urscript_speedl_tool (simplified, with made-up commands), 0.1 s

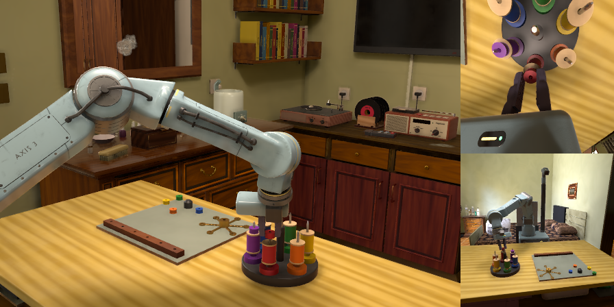R 99 412 970, 6 94 34, 99 -1 -15, 20. Base. Camera 527, 0 25 97, 100 -1 0

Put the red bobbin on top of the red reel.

speedl(in_tool([-0.011, -0.001, 0.029, 0.00, 0.00, 0.00]), a=5)
rq_move(202)
set_base([0.000, 0.000, 0.00])
